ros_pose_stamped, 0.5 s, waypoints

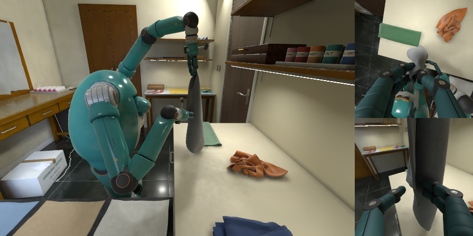R 395 -94 1045, 49 80 -34, 85 -52 0, 33, tips 0 -26 146, 12 25 147, -12 25 147. L 434 -61 1270, 15 15 -98, 7 -99 -14, 0, tips 0 4 145, 12 -5 147, -12 -2 145. Base. Camera 215 -911 1347, 15 92 -36, 99 -15 1
right_pose: {position: {x: 0.3949, y: -0.0939, z: 1.0455}, orientation: {x: -0.715, y: -0.398, z: -0.501, w: 0.281}}
right_gripper: {position: 0.0331}
right_thumb: {thumb_x: 0.0000, thumb_y: -0.0256, thumb_z: 0.1457}
right_index: {index_x: 0.0115, index_y: 0.0247, index_z: 0.1469}
right_middle: {middle_x: -0.0115, middle_y: 0.0246, middle_z: 0.1469}
left_pose: {position: {x: 0.4340, y: -0.0613, z: 1.2701}, orientation: {x: -0.994, y: -0.029, z: -0.080, w: 0.071}}
left_gripper: {position: 0.0000}
left_thumb: {thumb_x: 0.0000, thumb_y: 0.0039, thumb_z: 0.1453}
left_index: {index_x: 0.0115, index_y: -0.0051, index_z: 0.1471}
left_middle: {middle_x: -0.0115, middle_y: -0.0019, middle_z: 0.1454}
base: {forward: 0.0000, left: 0.0000, turn_left: 0.000}

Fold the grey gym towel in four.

right_pose: {position: {x: 0.3954, y: -0.0939, z: 1.0456}, orientation: {x: -0.715, y: -0.404, z: -0.499, w: 0.278}}
right_gripper: {position: 0.0324}
right_thumb: {thumb_x: 0.0000, thumb_y: -0.0252, thumb_z: 0.1458}
right_index: {index_x: 0.0115, index_y: 0.0244, index_z: 0.1470}
right_middle: {middle_x: -0.0115, middle_y: 0.0243, middle_z: 0.1470}
left_pose: {position: {x: 0.4334, y: -0.0614, z: 1.2710}, orientation: {x: -0.994, y: -0.029, z: -0.080, w: 0.070}}
left_thumb: {thumb_x: 0.0000, thumb_y: -0.0239, thumb_z: 0.1266}
left_index: {index_x: 0.0115, index_y: 0.0199, index_z: 0.1327}
left_middle: {middle_x: -0.0115, middle_y: 0.0173, middle_z: 0.1336}
base: {forward: 0.0006, left: -0.0003, turn_left: 0.000}
